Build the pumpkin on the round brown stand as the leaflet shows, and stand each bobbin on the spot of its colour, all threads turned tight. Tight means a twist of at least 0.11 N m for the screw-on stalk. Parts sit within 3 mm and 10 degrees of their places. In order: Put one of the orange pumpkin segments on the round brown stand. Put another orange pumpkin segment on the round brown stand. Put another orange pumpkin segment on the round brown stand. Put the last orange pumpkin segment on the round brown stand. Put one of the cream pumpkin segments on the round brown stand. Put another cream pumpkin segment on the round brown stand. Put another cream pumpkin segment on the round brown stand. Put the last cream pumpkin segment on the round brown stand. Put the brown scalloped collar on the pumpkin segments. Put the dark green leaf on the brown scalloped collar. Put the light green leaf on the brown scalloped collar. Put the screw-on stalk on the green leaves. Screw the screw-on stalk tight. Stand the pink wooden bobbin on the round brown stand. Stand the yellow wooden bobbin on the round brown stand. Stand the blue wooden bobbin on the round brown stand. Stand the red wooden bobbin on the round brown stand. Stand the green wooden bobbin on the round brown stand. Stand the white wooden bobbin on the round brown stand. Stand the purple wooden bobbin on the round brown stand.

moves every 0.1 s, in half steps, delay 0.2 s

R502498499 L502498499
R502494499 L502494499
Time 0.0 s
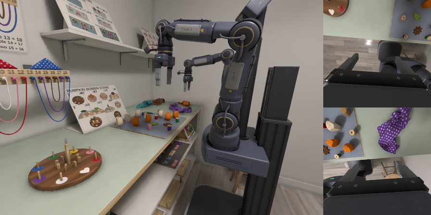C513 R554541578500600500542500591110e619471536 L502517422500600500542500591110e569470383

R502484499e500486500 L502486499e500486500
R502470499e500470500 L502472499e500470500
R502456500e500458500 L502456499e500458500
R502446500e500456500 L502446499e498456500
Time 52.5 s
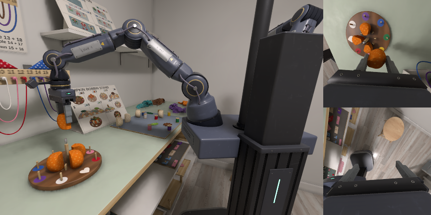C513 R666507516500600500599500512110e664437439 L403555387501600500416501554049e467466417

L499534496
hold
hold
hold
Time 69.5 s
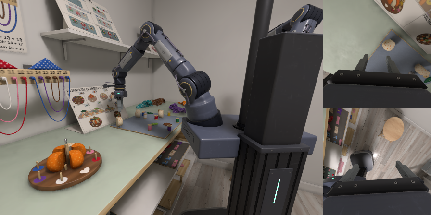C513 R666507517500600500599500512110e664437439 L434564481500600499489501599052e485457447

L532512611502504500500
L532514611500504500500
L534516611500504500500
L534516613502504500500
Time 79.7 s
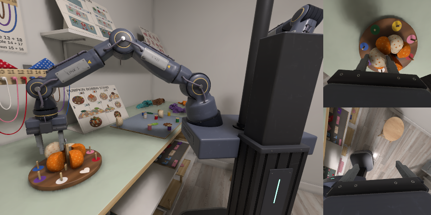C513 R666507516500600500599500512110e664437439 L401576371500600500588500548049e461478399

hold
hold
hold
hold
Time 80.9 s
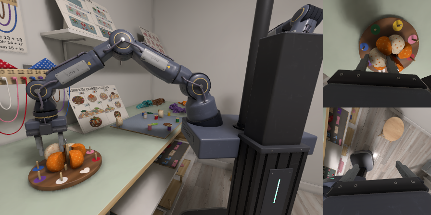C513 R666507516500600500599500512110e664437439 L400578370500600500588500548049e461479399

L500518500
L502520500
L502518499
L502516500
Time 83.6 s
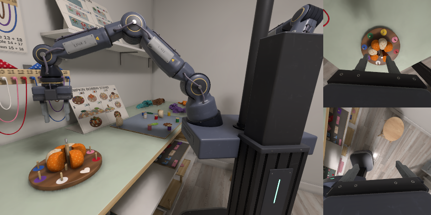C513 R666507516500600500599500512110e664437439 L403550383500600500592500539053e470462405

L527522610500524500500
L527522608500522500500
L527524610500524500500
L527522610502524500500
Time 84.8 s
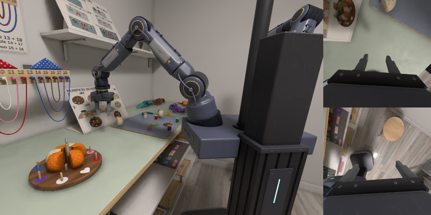C513 R666507517500600500599500512110e664437439 L418564451500600499599500489053e476457427

L525522607502522500500
L526522605500522500500
L525520601500522500500
L522518586502520500500
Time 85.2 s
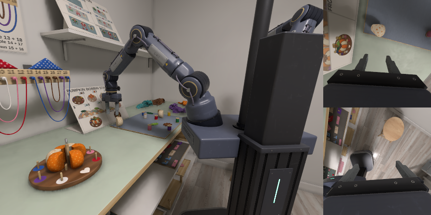C513 R666507516500600500599500512110e664437439 L424569473500600500596500472053e475462436

L517512564502514500500
L509506531500508500500
hold
L500498498
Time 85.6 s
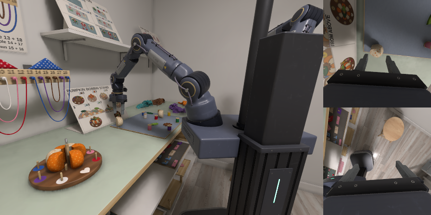C513 R666507517500600500599500512110e664437439 L427573490500600500592500461053e474468446

hold
L500500498502500500514
L500516498
L503536497
L503548497500498500500
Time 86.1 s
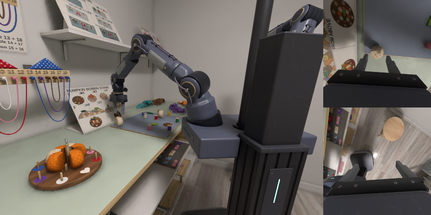C513 R666507516500600500599500512110e664437439 L427573490500600500592500460053e474469447

L501550496
L500540498
L502534499
L500518498
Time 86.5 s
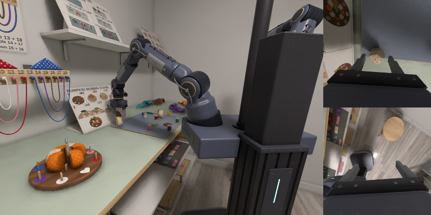C513 R666507517500600500599500512110e664437439 L427583490500600500592500461067e472473448

L500506498
hold
hold
hold
L502498499500500500460
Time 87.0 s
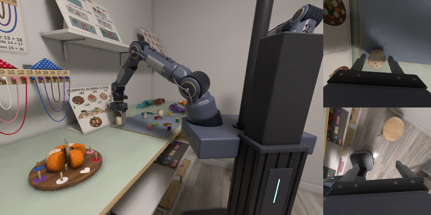C513 R666507516500600500599500512110e664437439 L427587490500600500592500461067e470476449

L502498499500500500460
L502498499500500500460
L500498498
hold
L500498498500500500460
L500498498500500500490
L502498499500500500490
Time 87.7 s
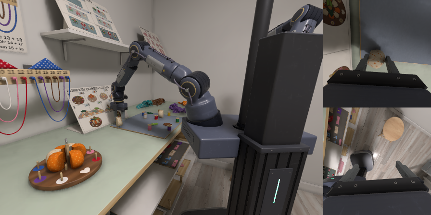C513 R666507516500600500599500512110e664437439 L427587490500600500592500461049e470476450

L501494496500500500490
L501476480500496500500
L500458459502492500500
L497450427501484502500
L497454404500478500500
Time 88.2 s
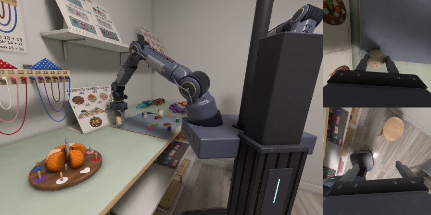C513 R666507517500600500599500512110e664437439 L427585489500600500592500461049e471475449

L496462392498474500500
L496468390498474500500
L496474390500476500500
L497474388500476500500
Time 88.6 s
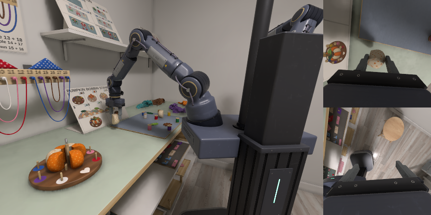C513 R666507516500600500599500512110e664437439 L426576472499600500597501475049e474464438

L497476388500474500500
L496478390500474500500
L496478390500476500500
L497478388500476500500
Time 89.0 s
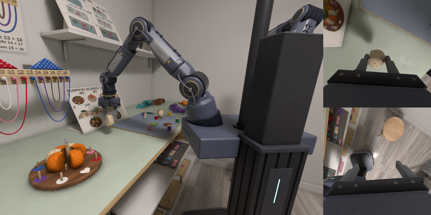C513 R666507516500600500599500512110e664437439 L426571449499600500600501492049e477457427

L496478390500474500500
L497478388500474500500
L496478390500476500500
L497478388500476500500
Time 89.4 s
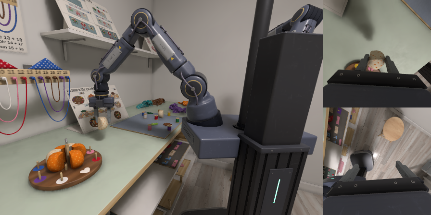C513 R666507517500600500599500512110e664437439 L425567427499600500599501511048e479452419

L495480386500474500500
L495484387500474500500
L497492388498474500500
L497500394498478500500
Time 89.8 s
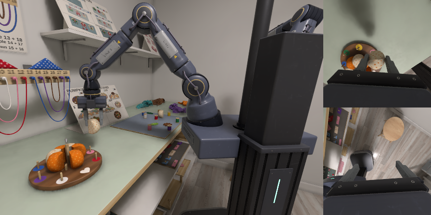C513 R666507516500600500599500512110e664437439 L423563404499600500596501528048e481451412

L499514421500484500500
L497524446500490502500
L500520473
L500506490
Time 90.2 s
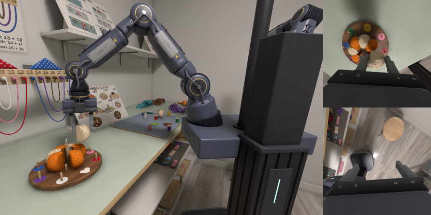C513 R666507516500600500599500512110e664437439 L423563384499600500591501542048e478454407

hold
hold
L498498501500484500500
L495498505500470500500
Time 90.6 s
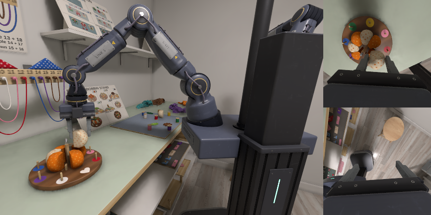C513 R666507516500600500599500512110e664437439 L422566380499600499590501544049e476455406

L497498503500474500500
hold
L502498499
hold
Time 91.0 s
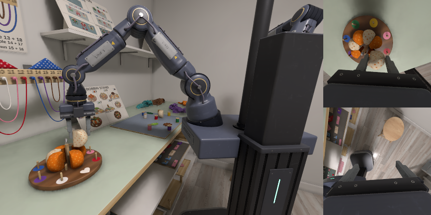C513 R666507516500600500599500512110e664437439 L421566381499600499583501556048e476456407

L502500499
L502514500
L500530500502498499500
L498540500
L497540497
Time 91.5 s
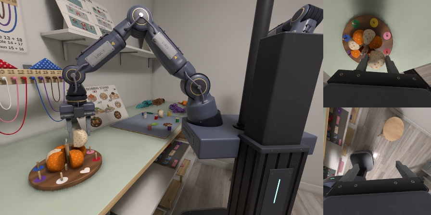C513 R666507516500600500599500512110e664437439 L422566381499600499582501557048e476456407

L498538500
L500532500
L502520499
hold
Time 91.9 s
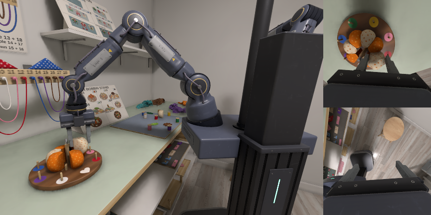C513 R666507516500600500599500512110e664437439 L421575381500600500582500558048e471461406

hold
hold
L500506500
L500514500
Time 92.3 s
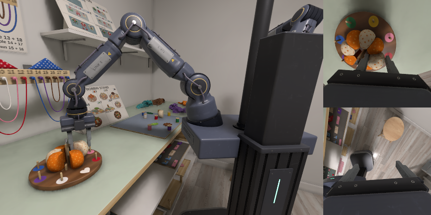C513 R666507516500600500599500512110e664437439 L421577381500600500582500558048e470463405

L502520500
L502520499
L502518499
L502518500
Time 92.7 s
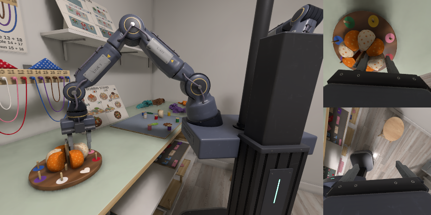C513 R666507516500600500599500512110e664437439 L421580381500600500582500558048e469464405

L502510500
hold
hold
L502498499500500500510
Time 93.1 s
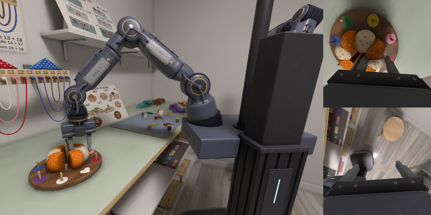C513 R666507516500600500599500512110e664437439 L421583381499600500582501558048e467466405

L504498499500500500504
hold
hold
hold
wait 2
